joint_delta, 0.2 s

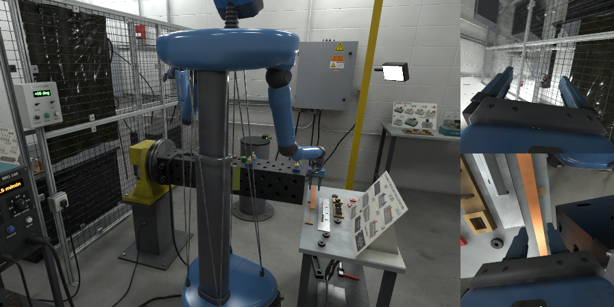R joints 16 11 69 -1 -82 -30, 467 -332 70, -4 -1 -100, -24 97 0, 40. L joints 60 35 135 1 -105 0, 346 677 670, 46 78 -42, -86 50 0, 94. Torso joints 769. Base. Camera -1107 -709 791, 81 50 -31, 53 -85 1

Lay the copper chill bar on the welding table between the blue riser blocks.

R501510457500532499500 L499500500499500500500 B500500500
